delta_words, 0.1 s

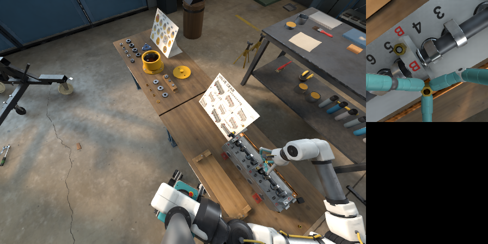R 470 839 145, 0 100 -1, 51 1 86, 8, tips 0 -10 166, 8 5 167, -10 6 167. Base. Camera 1013, -1 90 44, 100 1 0

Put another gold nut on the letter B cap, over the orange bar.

R right 1 down 1 near 1 cw 31 close 8t500505498i491494495m509495495 B500500500
